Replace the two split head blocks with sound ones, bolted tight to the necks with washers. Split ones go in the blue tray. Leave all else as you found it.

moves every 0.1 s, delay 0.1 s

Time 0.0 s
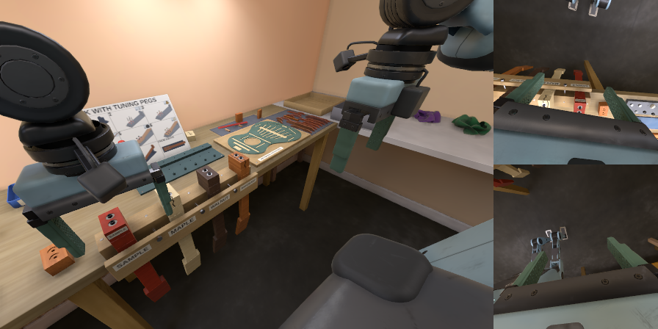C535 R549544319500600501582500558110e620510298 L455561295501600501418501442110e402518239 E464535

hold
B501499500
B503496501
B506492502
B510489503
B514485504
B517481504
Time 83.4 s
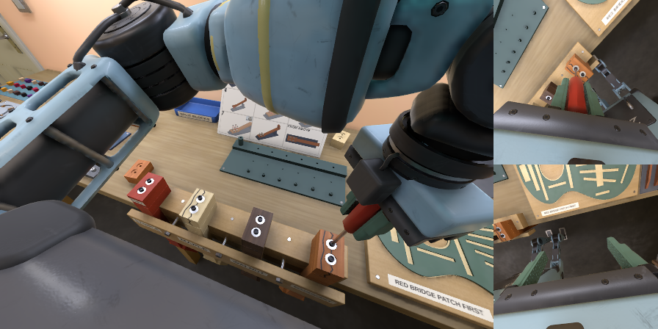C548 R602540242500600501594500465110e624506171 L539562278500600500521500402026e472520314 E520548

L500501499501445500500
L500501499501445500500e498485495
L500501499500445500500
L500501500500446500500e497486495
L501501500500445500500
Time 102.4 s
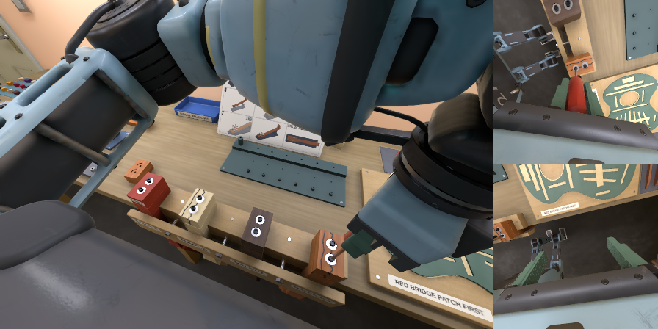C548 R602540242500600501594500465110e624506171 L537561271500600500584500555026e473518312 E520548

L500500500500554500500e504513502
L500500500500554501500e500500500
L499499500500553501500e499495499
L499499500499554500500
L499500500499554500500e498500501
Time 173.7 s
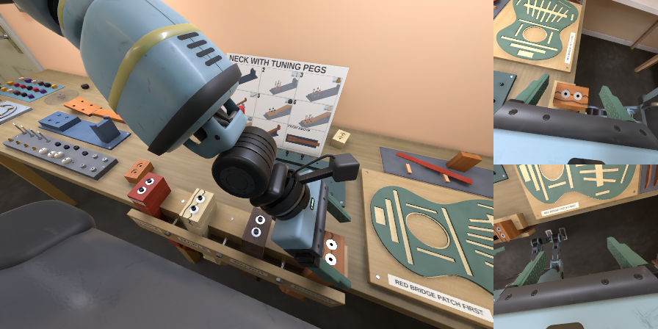C548 R602540242500600501594500465110e624506171 L541577274573562472464500407093e445491306 E520548

L500500500e501499498
Le499500500
hold
hold
L500504500
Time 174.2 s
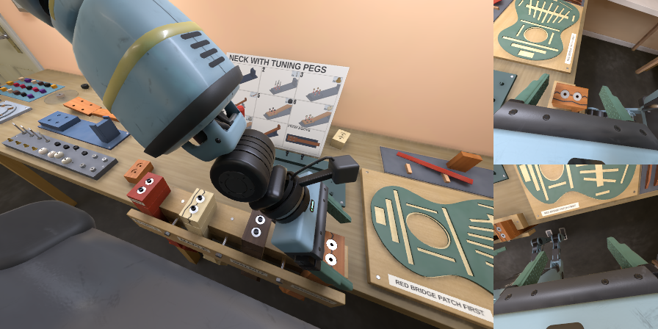C548 R602540242500600501594500465110e624505171 L541576274574561472465500406093e447488303 E520548

L500509500
L499516501e510508505
L499522501e512513509
L499522501
L500517501
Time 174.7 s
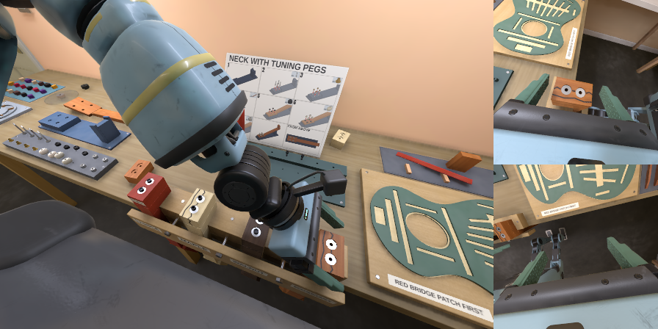C548 R602540242500600501594500465110e624506171 L541584274574561473465500406093e451492305 E520548

L500509501
hold
hold
L500500500500500500460
L500500500500500500460
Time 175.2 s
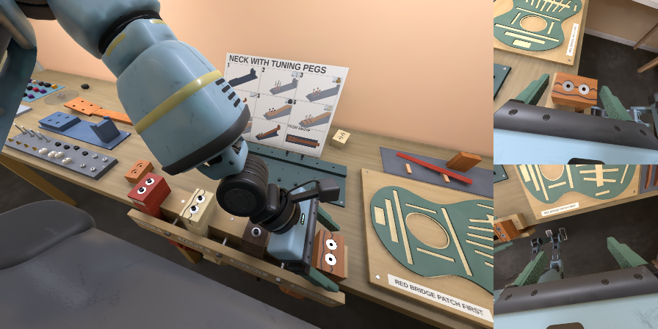C548 R602540242500600501594500465110e625506171 L541588275574561473465500406093e454494307 E520548

L500500500500500500460
L500500500500500500460
L500500500500500500490
L500500500500500500490
L500500500500500500490
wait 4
L500493500e491502503
L501487501500500501500
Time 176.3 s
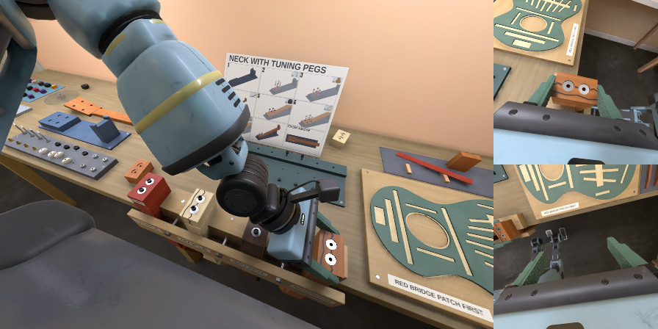C548 R602540242500600501594500465110e624506171 L541587275574561473465500406070e454494307 E520548

L503485511501501505500
L506487522503501509500
L509494531505500512500
L510503536506499515500
L510512537506500516500
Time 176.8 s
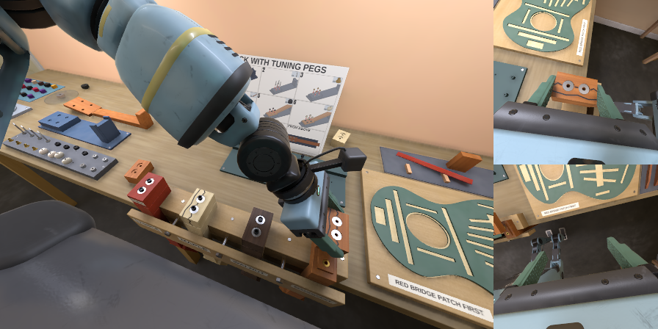C548 R602540242500600501594500465110e625506171 L544582285564573476465500407070e447496309 E520548

L510518536506500516500
L509525534506500515500
L507527531505500513500
L505521522504500509500
L503513514504503505500
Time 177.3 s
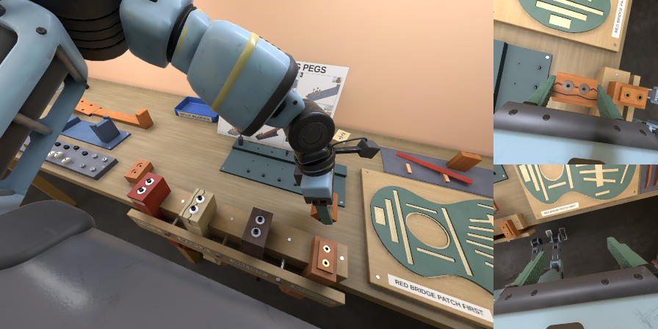C548 R602540242500600501594500465110e624506171 L548593303542589484465499406070e458504312 E520548

L501506506510519499500
L500502502517537495500
L500500501519546493500
L500499500519548492500e492515509
L500500500519548492500
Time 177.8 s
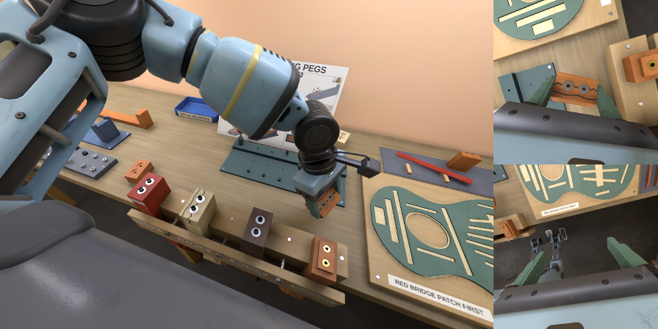C548 R602540242500600501594500465110e624506171 L549596305538591486422523442070e459511315 E520548

L500499500520548492500
L500500500520548492500e495516507
L500500500519548493500
L500500500519547493500e496513505
L500500500520548492500
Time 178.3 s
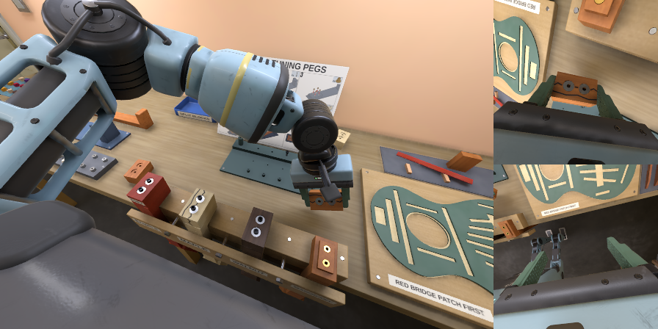C548 R602540242500600501594500465110e624506171 L549596305538591485415541534070e455519319 E520548

L500500500520548492500
L500500500519547493500e497512504
L500499500519548493500
L500500500519548493500e499508502
L500500500520548492500
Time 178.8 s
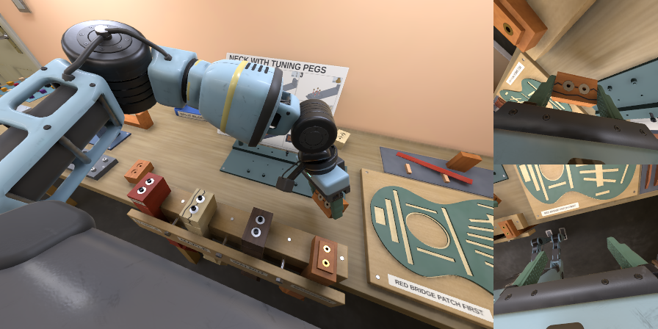C548 R602540242500600501594500465110e624506171 L549596305538591485484522596070e453527322 E520548

L500501500518544492500
L500506500511528493500
L501513500503510493500e493512503
L501522499497501490500e488519504
L501529499494500486500e482531505
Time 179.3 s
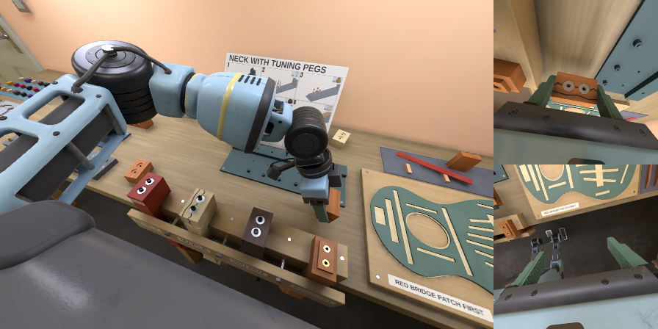C548 R602540242500600501594500465110e624506171 L549600305543589484535499594070e451533323 E520548

L501522500494500483500
L501510500494500483500
L502502498493500483500
L502501498494500484500
L501500500496500488500
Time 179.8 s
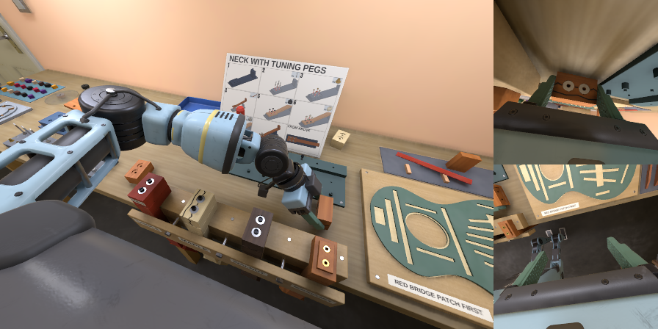C548 R602540242500600501594500465110e625506171 L550608305567569475535500594070e439549325 E520548

L500500501497500493500
hold
L500500500499500499500
hold
hold
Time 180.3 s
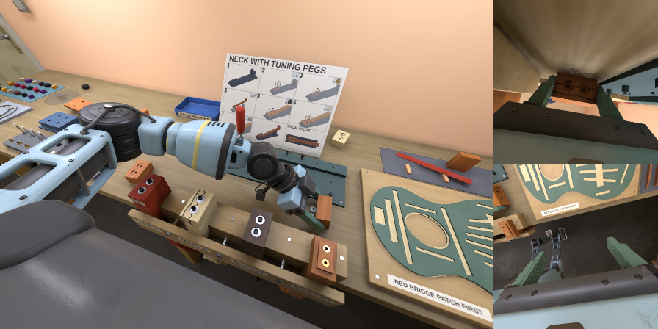C548 R602540242500600501594500465110e625506171 L550608305574562472535500594070e434557324 E520548

L500492499
L500482499
L498467501501501500500e496478503
L494456503502502501500
L486450507503503504500
